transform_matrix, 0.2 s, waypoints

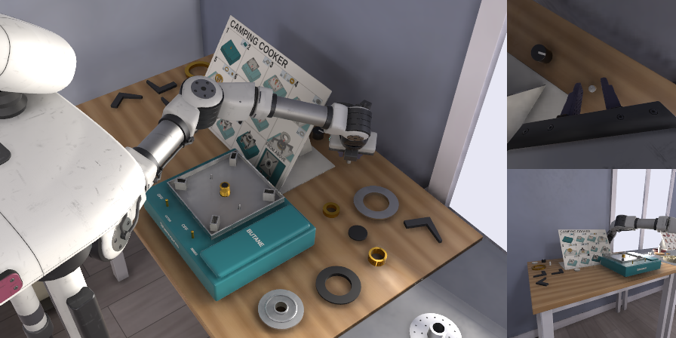R 947 -51 31, 42 29 -86, 55 -83 -1, 34. Base. Camera -52 -668 1089, 51 50 -70, 69 -72 -1
matrix: 0.721 0.554 0.416 0.947 0.475 -0.832 0.287 -0.051 0.505 -0.009 -0.863 0.031; gripper: 0.034
base: 0.000 0.000 0.000

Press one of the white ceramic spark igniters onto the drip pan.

matrix: 0.721 0.553 0.417 0.947 0.474 -0.833 0.286 -0.051 0.506 -0.008 -0.863 0.022; gripper: 0.000
